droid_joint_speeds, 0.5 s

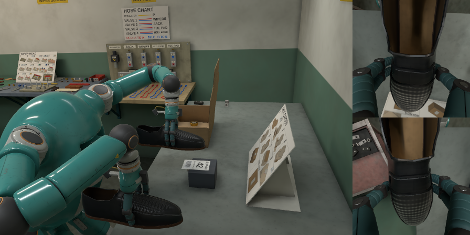R joints 77 81 -40 127 102 -94 -24, 382 -227 194, -1 13 -99, 0 99 13, 76, tips 0 -49 145, 12 43 147, -12 46 146. L joints 88 86 -55 129 105 -85 -25, 379 225 190, -1 -13 -99, 0 99 -13, 75, tips 0 50 146, 12 -40 147, -12 -43 147. Torso joints 436. Base. Camera 673 -862 735, -23 90 -37, 97 22 -6

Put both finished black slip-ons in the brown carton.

[-0.01, 0.01, 0.00, 0.00, 0.00, 0.00, -0.01, 0.51, 0.000, 0.000, 0.000, 0.000, 0.000, 0.000, 0.000, 0.000, 0.000, 0.01, -0.01, 0.00, 0.00, 0.00, 0.00, 0.01, 0.52, 0.000, 0.000, 0.000, 0.000, 0.000, 0.000, 0.000, 0.000, 0.000, 0.000, -0.021, 0.081, 0.000]
